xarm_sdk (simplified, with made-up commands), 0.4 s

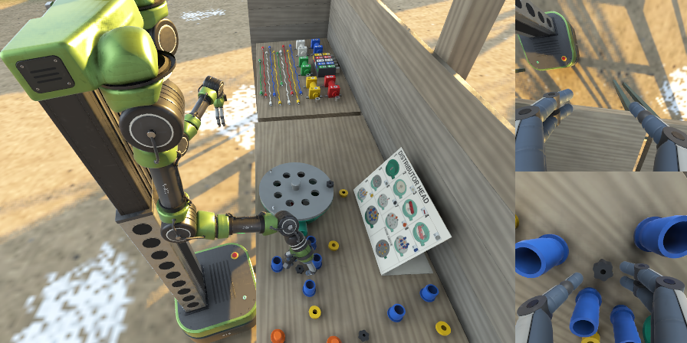R 392 -313 862, 1 0 -100, -51 86 -1, 52, tips 0 -35 145, 12 34 147, -12 34 147. L 264 489 1038, 0 0 -100, 22 98 0, 79, tips 0 49 145, 12 -47 147, -12 -48 147. Base. Camera 178 -749 1888, 13 68 -72, 96 -27 -7
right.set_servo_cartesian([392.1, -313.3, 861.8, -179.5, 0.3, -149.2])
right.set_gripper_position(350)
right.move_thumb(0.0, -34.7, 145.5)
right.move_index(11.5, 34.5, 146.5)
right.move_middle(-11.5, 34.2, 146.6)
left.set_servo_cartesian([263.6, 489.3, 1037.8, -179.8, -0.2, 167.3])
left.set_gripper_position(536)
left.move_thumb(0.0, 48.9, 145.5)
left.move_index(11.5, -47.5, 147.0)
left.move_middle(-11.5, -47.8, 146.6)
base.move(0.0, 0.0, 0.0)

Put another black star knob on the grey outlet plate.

right.set_servo_cartesian([390.8, -313.2, 841.0, -179.5, 0.4, -149.2])
right.set_gripper_position(147)
right.move_thumb(0.0, -21.2, 145.5)
right.move_index(11.5, 21.7, 146.6)
right.move_middle(-11.5, 21.4, 146.6)
left.set_servo_cartesian([263.6, 489.4, 1037.8, -179.8, -0.1, 167.3])
left.set_gripper_position(538)
left.move_thumb(0.0, 49.2, 145.4)
left.move_index(11.5, -47.8, 147.0)
left.move_middle(-11.5, -47.9, 146.8)
